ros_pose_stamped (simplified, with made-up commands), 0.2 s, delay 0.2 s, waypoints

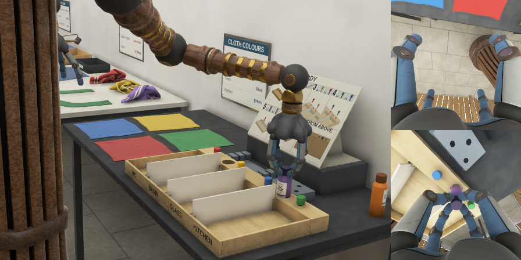R 517 -527 956, 0 1 -100, -47 -88 -1, 24, tips 0 -20 179, 22 0 178, 0 24 179, -23 0 178. L 465 425 1109, 0 0 -100, 42 -91 0, 195, tips 0 110 179, 110 0 179, 0 -110 179, -110 0 179. Base. Camera -902 -1104 1521, 81 52 -29, 55 -84 3
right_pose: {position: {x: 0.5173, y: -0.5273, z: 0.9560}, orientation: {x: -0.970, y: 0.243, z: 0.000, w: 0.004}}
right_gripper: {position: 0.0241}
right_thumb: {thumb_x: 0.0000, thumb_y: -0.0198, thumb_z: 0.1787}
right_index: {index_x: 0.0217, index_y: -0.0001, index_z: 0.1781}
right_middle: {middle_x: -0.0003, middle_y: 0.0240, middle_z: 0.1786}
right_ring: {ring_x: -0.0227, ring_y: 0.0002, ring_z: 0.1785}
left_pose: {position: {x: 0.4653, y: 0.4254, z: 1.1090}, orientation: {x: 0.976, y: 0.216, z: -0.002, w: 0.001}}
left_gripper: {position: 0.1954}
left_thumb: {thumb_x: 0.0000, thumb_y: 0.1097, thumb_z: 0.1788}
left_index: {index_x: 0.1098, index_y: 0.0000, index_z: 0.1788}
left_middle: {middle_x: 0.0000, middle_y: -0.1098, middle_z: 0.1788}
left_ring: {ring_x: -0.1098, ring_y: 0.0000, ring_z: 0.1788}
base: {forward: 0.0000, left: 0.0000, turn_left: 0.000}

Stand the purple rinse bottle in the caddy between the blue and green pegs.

right_pose: {position: {x: 0.5172, y: -0.5264, z: 0.9567}, orientation: {x: -0.970, y: 0.242, z: 0.000, w: -0.002}}
right_gripper: {position: 0.0201}
right_thumb: {thumb_x: 0.0000, thumb_y: -0.0209, thumb_z: 0.1788}
right_index: {index_x: 0.0228, index_y: -0.0001, index_z: 0.1781}
right_middle: {middle_x: -0.0003, middle_y: 0.0250, middle_z: 0.1786}
right_ring: {ring_x: -0.0238, ring_y: 0.0001, ring_z: 0.1785}
left_pose: {position: {x: 0.4649, y: 0.4259, z: 1.1091}, orientation: {x: 0.976, y: 0.216, z: 0.001, w: 0.002}}
base: {forward: 0.0000, left: -0.0002, turn_left: 0.000}
